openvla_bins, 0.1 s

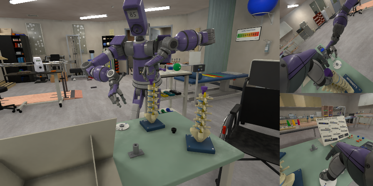R -110 67 928, 54 84 -1, -42 26 -87, 28, tips 15 17 125, 15 76 125, 6 43 74, -10 40 66. L 67 -85 884, 3 96 28, 99 -6 13, 34, tips 15 -22 125, 24 -71 125, 6 -71 126, -10 -40 66. Base. Camera 473, -2 -96 -28

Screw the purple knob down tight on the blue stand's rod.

128 128 128 128 128 128 76 128 128 128 128 128 128 128 128 128 128 128 128 128 128 128 126 97 118 91 128 128 128 128 128 128 128 128 128 128 128 128 128 128 128
